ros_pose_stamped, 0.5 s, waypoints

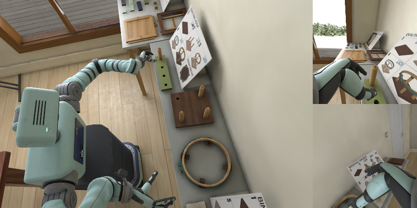R 469 -248 1176, 78 39 -49, 44 -90 -3, 81, tips 13 -10 103, 18 89 104, 3 90 105. L 515 485 965, 74 17 -65, 23 -97 0, 27, tips 13 -12 104, 13 -66 105, 5 -37 62. Base. Camera 513 -273 1874, -3 44 -90, 98 -15 -10
right_pose: {position: {x: 0.4691, y: -0.2477, z: 1.1759}, orientation: {x: -0.843, y: -0.184, z: -0.489, w: 0.127}}
right_gripper: {position: 0.0806}
right_thumb: {thumb_x: 0.0126, thumb_y: -0.0103, thumb_z: 0.1033}
right_index: {index_x: 0.0178, index_y: 0.0890, index_z: 0.1043}
right_middle: {middle_x: 0.0034, middle_y: 0.0896, middle_z: 0.1053}
left_pose: {position: {x: 0.5153, y: 0.4845, z: 0.9647}, orientation: {x: -0.904, y: -0.104, z: -0.413, w: 0.045}}
left_gripper: {position: 0.0265}
left_thumb: {thumb_x: 0.0128, thumb_y: -0.0121, thumb_z: 0.1042}
left_index: {index_x: 0.0131, index_y: -0.0660, index_z: 0.1054}
left_middle: {middle_x: 0.0051, middle_y: -0.0365, middle_z: 0.0620}
base: {forward: 0.0000, left: 0.0000, turn_left: 0.000}

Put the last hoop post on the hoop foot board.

right_pose: {position: {x: 0.4695, y: -0.2474, z: 1.1758}, orientation: {x: -0.843, y: -0.184, z: -0.489, w: 0.127}}
left_pose: {position: {x: 0.5161, y: 0.5453, z: 0.9573}, orientation: {x: -0.894, y: -0.167, z: -0.408, w: 0.077}}
left_gripper: {position: 0.0269}
left_thumb: {thumb_x: 0.0132, thumb_y: -0.0126, thumb_z: 0.1042}
left_middle: {middle_x: 0.0051, middle_y: -0.0365, middle_z: 0.0621}
base: {forward: 0.0001, left: -0.0001, turn_left: 0.000}
